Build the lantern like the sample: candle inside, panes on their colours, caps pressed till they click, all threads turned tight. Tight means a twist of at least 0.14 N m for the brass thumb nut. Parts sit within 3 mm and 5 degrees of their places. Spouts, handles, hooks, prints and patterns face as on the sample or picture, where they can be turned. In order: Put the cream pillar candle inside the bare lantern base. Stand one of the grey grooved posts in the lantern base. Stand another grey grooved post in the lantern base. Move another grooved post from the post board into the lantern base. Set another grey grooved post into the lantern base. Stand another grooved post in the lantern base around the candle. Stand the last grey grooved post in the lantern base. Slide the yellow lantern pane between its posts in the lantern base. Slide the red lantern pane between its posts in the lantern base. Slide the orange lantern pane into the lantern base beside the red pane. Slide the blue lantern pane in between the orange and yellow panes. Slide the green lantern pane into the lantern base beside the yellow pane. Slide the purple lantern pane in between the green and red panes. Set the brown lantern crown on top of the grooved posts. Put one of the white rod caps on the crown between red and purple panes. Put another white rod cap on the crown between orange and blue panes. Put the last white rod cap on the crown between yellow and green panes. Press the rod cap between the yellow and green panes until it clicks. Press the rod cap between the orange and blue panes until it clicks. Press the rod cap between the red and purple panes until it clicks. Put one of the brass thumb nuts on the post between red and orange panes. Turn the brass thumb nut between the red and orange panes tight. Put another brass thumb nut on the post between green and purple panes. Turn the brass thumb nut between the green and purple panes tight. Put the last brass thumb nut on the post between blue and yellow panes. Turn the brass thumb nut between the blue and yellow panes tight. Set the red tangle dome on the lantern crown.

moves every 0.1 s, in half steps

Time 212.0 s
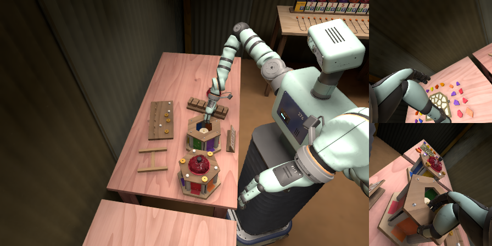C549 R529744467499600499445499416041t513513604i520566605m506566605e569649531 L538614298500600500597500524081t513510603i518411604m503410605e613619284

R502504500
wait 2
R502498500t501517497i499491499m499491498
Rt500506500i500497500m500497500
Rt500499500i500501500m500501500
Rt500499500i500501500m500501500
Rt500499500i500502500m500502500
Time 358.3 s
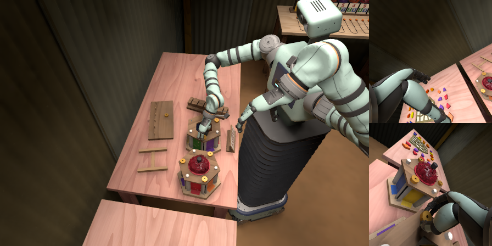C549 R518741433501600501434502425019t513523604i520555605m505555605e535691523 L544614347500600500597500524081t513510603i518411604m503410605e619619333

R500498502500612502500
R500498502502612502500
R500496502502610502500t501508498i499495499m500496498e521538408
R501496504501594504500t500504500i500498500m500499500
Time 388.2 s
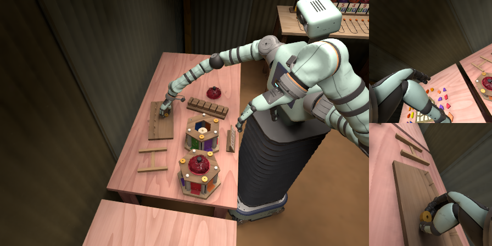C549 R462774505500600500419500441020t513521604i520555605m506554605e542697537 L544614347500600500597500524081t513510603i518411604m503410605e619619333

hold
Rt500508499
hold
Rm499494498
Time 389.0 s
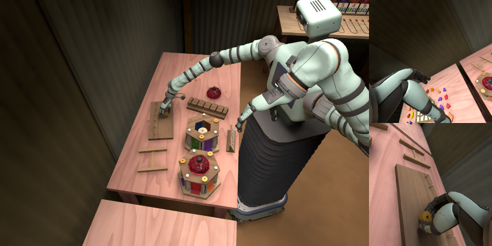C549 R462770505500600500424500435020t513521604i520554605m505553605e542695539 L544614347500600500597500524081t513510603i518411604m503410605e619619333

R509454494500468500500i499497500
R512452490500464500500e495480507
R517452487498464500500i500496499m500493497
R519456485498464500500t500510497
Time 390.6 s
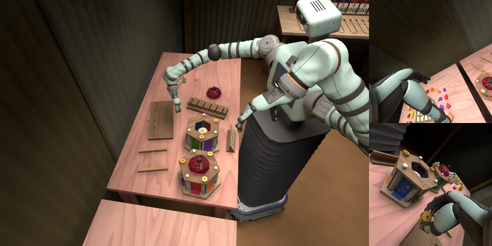C549 R483741484499600500520500402020t513521604i520554605m505553605e538685541 L544614347500600500597500524081t513510603i518411604m503410605e619619333

R534474470500464498500
R534476470500464498500
R532476471500466500500
R532478471500466500500
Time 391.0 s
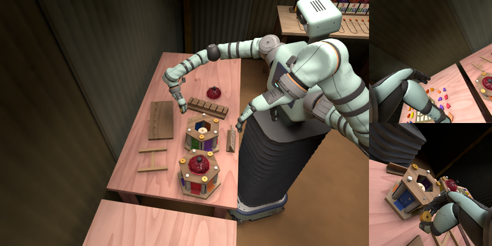C549 R490736478500600500545500411020t513521604i520554605m505553605e536683537 L544614347500600500597500524081t513510603i518411604m503410605e619619333

R532480471500464500500
R532482473500464500500t499511497
R529486475500464498500
R527488477500464498500
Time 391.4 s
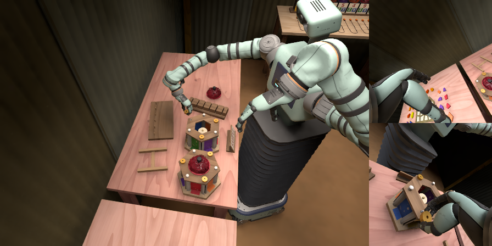C549 R496733472500600500568500426019t513521604i520554605m505553605e534681532 L544614347500600500597500524081t513510603i518411604m503410605e619619333

R526494479500464500500
R524498482500464500500
R519506483500466500500
R517514487500468500500
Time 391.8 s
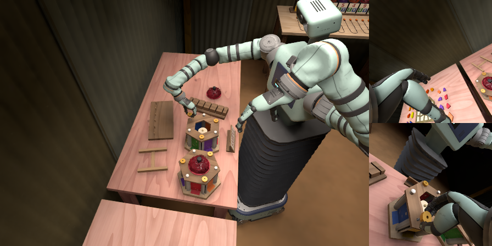C549 R501734467500600500587500450019t512521604i520554605m505553605e532681525 L544614347500600500597500524081t513510603i518411604m503410605e619619333

R511518494500474500500
R506518499500484500500
R504512501
R502504502500498500500
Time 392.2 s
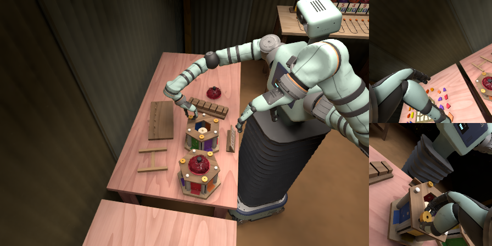C549 R502737466500600500591500459019t512521604i520554605m505553605e532683521 L544614347500600500597500524081t513510603i518411604m503410605e619619333

R502498502
hold
hold
R502498502
R503502505498500500500
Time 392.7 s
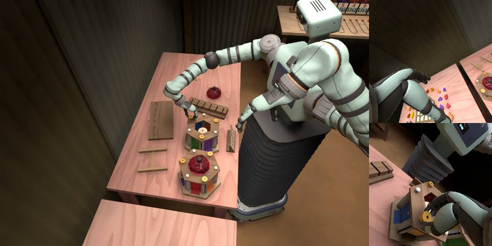C549 R502738466500600500592500460019t512521604i520554605m505553605e532683520 L544614347500600500597500524081t513510603i518411604m503410605e619619333

R503502505496500499500
R502502502
R502502502
R504502503
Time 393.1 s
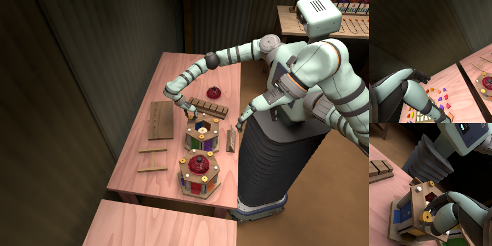C549 R502739466501600499592499460019t512521604i520554605m505553605e533684520 L544614347500600500597500524081t513510603i518411604m503410605e619619333

hold
R502500500t501510498i499497499m500492497
R502500500
hold
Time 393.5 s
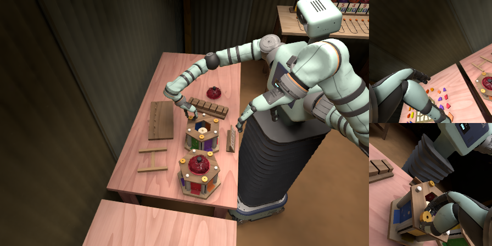C549 R502739466500600499592499460020t513521604i520554605m506553605e533685520 L544614347500600500597500524081t513510603i518411604m503410605e619619333

R502500502
hold
hold
R502494502
R502490502
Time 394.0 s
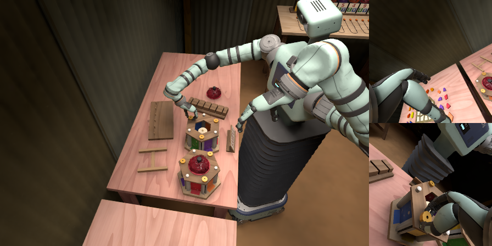C549 R502739466501600499592499460020t513521604i520553605m506553605e533685520 L544614347500600500597500524081t513510603i518411604m503410605e619619333

R504490503499500504500
R504492501499500506500
hold
hold
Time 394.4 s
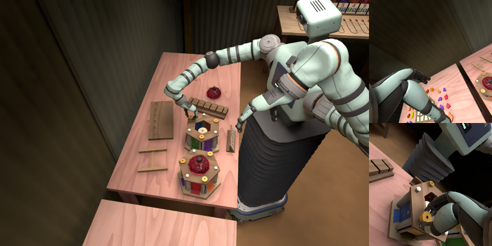C549 R502738466498600498592501460020t513521604i520553605m506553605e533684522 L544614347500600500597500524081t513510603i518411604m503410605e619619333

hold
hold
hold
hold
R502498502
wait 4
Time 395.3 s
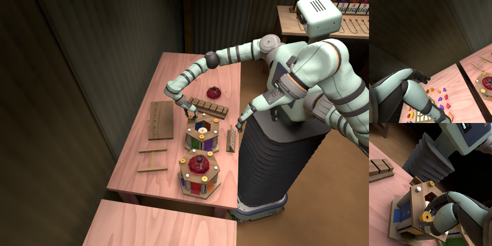C549 R502738466498600498592501460020t513521604i520553605m506553605e533684522 L544614347500600500597500524081t513510603i518411604m503410605e619619333

R504498503500500502500
R504500503
R502502502
hold
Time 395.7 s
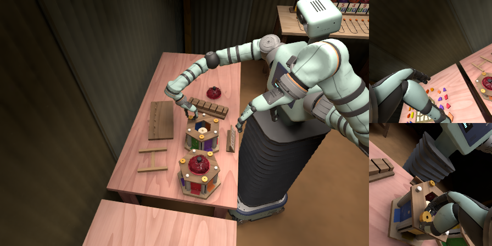C549 R502739466497600498592502460020t513521604i520553605m506553605e533685522 L544614347500600500597500524081t513510603i518411604m503410605e619619333

R502500500
R502502500
R502502502
hold
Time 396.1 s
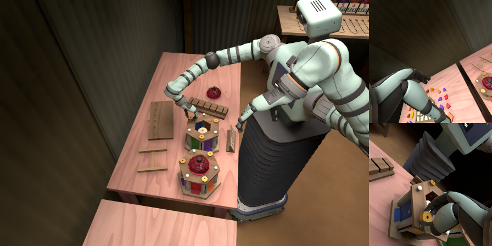C549 R502739466497600498592502460020t513521604i520553604m506553605e533685522 L544614347500600500597500524081t513510603i518411604m503410605e619619333

R502496502t500511497i500498500
hold
R502498502
hold
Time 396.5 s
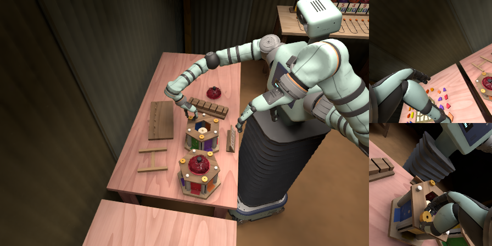C549 R502739466497600498592502460020t513521604i520554605m506553605e533685522 L544614347500600500597500524081t513510603i518411604m503410605e619619333

hold
hold
R504496503
R502492502
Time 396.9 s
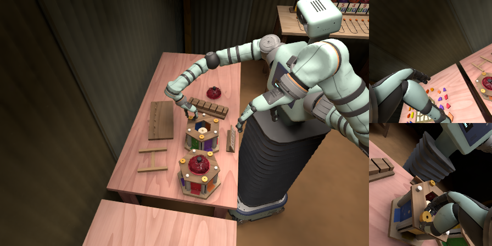C549 R502739466497600498592502460020t513521604i520554605m506553605e533685522 L544614347500600500597500524081t513510603i518411604m503410605e619619333

R502492502
R502494500
R502496500500502498500
hold
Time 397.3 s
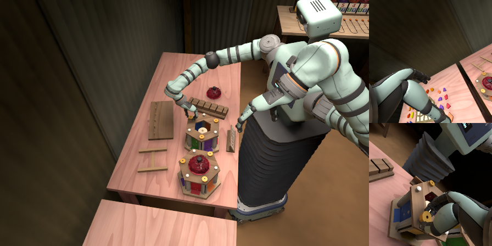C549 R502738466498600498591501459020t513521604i520554605m506553605e533684522 L544614347500600500597500524081t513510603i518411604m503410605e619619333

hold
hold
R504498501
R504498501500498498500
R502500502
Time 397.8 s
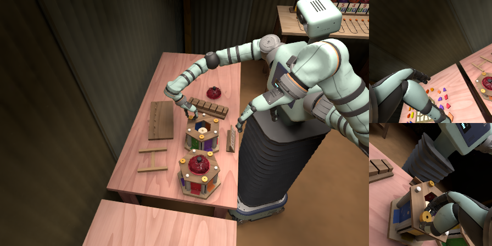C549 R502738466499600499592500460020t513521604i520554605m506553605e533684521 L544614347500600500597500524081t513510603i518411604m503410605e619619333

R502502502
hold
R502500500
R502502500
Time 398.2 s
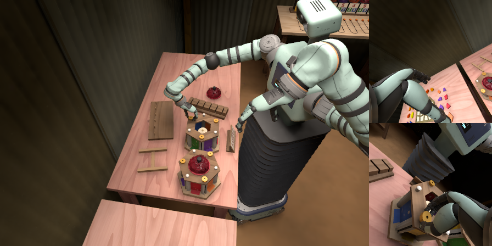C549 R502739466499600499592500460020t513521604i520554605m506553605e533685521 L544614347500600500597500524081t513510603i518411604m503410605e619619333

hold
hold
R504498503
hold
hold
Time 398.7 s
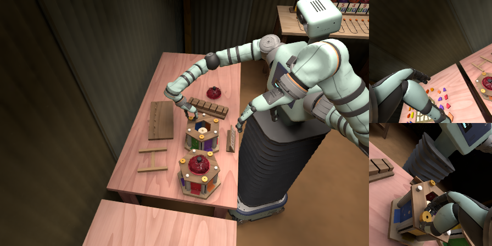C549 R502740466499600499592500460020t513521604i520554605m506553605e533685521 L544614347500600500597500524081t513510603i518411604m503410605e619619333

R502498502
R502500500
R502502500
R502502502500504500500
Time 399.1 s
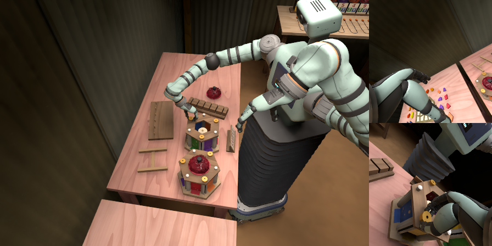C549 R502741466499600499592500460020t513521604i520554605m506553605e533686520 L544614347500600500597500524081t513510603i518411604m503410605e619619333

R502500502500524500500
R502500502500548500500
R502500502498574500500
R502500502498596500500
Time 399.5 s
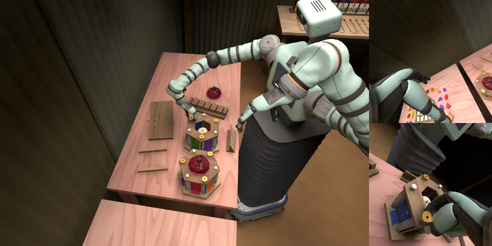C549 R502741466499600499578500438020t513521604i520554605m506553605e536688529 L544614347500600500597500524081t513510603i518411604m503410605e619619333

R501500504498608498500
R503500505498610498500
R503500505498608500500
R503500505498608500500
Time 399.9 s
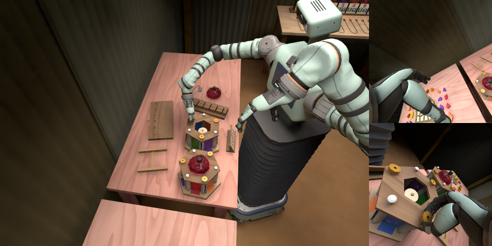C549 R502741466499600500510500401019t511521604i520553605m506553605e543688547 L544614347500600500597500524081t513510603i518411604m503410605e619619333

R504500503498608498500
R506500503498608498500
R506500503498608500500t502509498m499491496
R504500501498610502500
